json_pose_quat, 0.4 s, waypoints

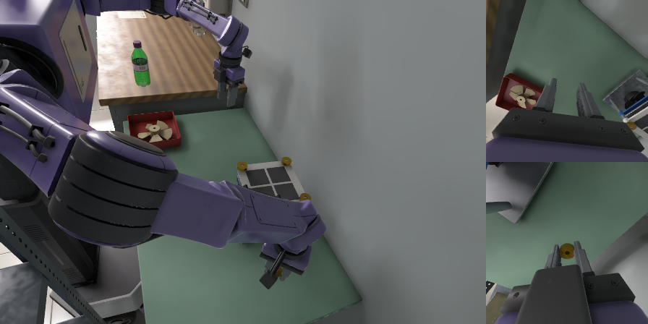R 510 -447 72, 1 0 -100, 78 -62 1, 28. L 502 88 194, 0 0 -100, 44 -90 0, 40. Base. Camera 288 -655 696, 27 64 -71, 96 -27 13
{"right": {"position": [0.510, -0.447, 0.072], "rotation": [0.002, 0.901, 0.435, 0.004], "gripper": 0.028}, "left": {"position": [0.502, 0.088, 0.194], "rotation": [0.000, -0.974, -0.227, 0.000], "gripper": 0.040}, "base": [0.000, 0.000, 0.000]}

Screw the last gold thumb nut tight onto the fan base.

{"right": {"position": [0.507, -0.423, 0.130], "rotation": [0.001, 0.607, 0.795, 0.002], "gripper": 0.000}}
